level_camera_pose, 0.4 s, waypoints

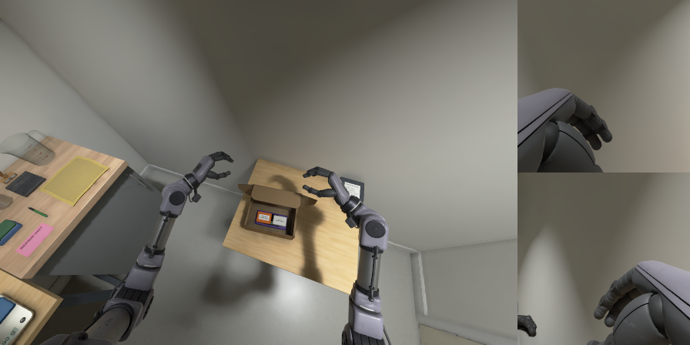R 169 538 275, -86 40 33, 4 -58 81, 24, tips 15 27 124, 22 66 125, 5 66 125, -13 67 122, -32 68 109. L -123 595 372, 75 56 34, -17 67 -73, 36, tips 15 -21 124, 23 -73 125, 5 -73 125, -13 -73 122, -34 -73 109. Base. Head 12 60. Camera 875, 0 87 50, 100 0 0
R542634319414540533504442581024t500500500i500500500m500500500r500500500l500500500 L469649343575556534483567427036t500500500i500500500m500500500r500500500l500500500 B500500500 E500500

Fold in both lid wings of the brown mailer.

R558647316410527535521457588024 L468655342585547523493554416036t500499500i500502500r500502500l500502500
